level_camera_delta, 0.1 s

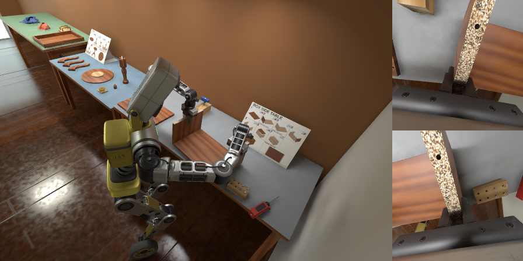R 303 874 779, 0 100 0, 68 0 -73, 18. L 31 874 1074, 0 100 0, 68 0 -73, 18. Base. Camera 1780, 6 66 75, 100 -9 0

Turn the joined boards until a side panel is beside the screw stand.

R510497507500490499482 L484498481499490500482 B500500500
